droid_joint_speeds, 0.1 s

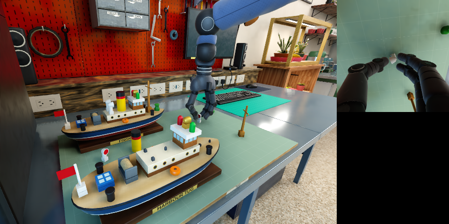R joints 107 42 -125 92 -67 9 -128, 826 -370 902, 2 -4 -100, -6 -100 4, 20, tips 0 -22 177, 15 21 178, -15 20 178. Torso joints 716. Camera 300 76 1174, 82 -44 -36, -47 -88 3

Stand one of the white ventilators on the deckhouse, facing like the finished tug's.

[0.00, 0.00, 0.00, 0.00, 0.00, 0.00, 0.00, 0.88, 0.000, 0.016, -0.003, 0.000, -0.027, -0.001, 0.000, -0.024, 0.000, 0.000]
